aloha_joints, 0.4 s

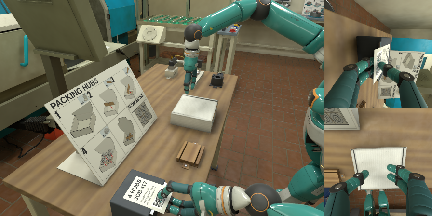R joints 125 50 -123 70 -50 71 -47, 584 -220 1008, 0 0 -100, -26 -97 -1, 40, tips 0 -29 145, 12 28 147, -12 28 147. L joints 47 68 -42 100 -151 28 48, 653 290 937, 87 -26 -42, 40 -12 91, 0, tips 0 8 145, 12 -6 146, -12 -6 147. Torso joints 466. Base. Camera 632 636 1422, 7 -85 -52, -100 -9 1
[0.827, 1.184, -0.738, 1.738, -2.628, 0.487, 0.844, 0.00, 0.000, 0.008, 0.145, 0.012, -0.006, 0.146, -0.012, -0.006, 0.147, 2.189, 0.879, -2.146, 1.218, -0.865, 1.231, -0.813, 0.32, 0.000, -0.029, 0.145, 0.012, 0.028, 0.147, -0.012, 0.028, 0.147, 0.466, 0.000, 0.000, 0.000]

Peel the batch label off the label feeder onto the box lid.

[0.790, 1.244, -0.698, 1.824, -2.616, 0.515, 0.868, 0.00, 0.000, -0.001, 0.141, 0.012, 0.000, 0.144, -0.012, 0.004, 0.143, 2.191, 0.881, -2.147, 1.223, -0.866, 1.230, -0.811, 0.32, 0.000, -0.030, 0.145, 0.012, 0.028, 0.147, -0.012, 0.028, 0.147, 0.466, 0.000, 0.000, 0.000]
